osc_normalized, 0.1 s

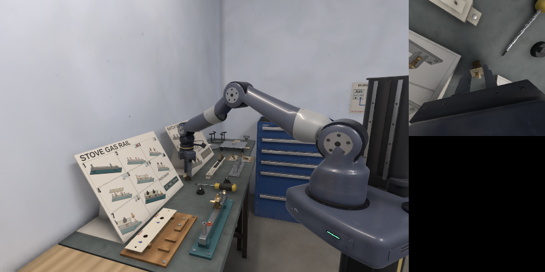R 351 -570 46, 0 -1 -100, -9 100 -1, 29. Base. Camera 631 390 438, -36 -91 -20, -93 37 -2

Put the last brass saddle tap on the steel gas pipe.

[0.003, 0.016, 0.019, 0.002, 0.000, -0.007, 0.61, 0.000, 0.000, 0.000]
